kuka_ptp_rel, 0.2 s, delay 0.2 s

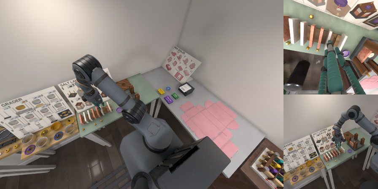R joints -18 -11 43 103 -10 39 -40, 543 228 107, 0 -1 -100, 86 -52 0, 33. Torso joints 875. Base. Camera 3 131 840, 50 -31 -81, -52 -85 0

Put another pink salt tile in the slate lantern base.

PTP_REL {A1 -1.16, A2 -0.12, A3 2.17, A4 -2.72, A5 -0.23, A6 0.64, A7 1.15}
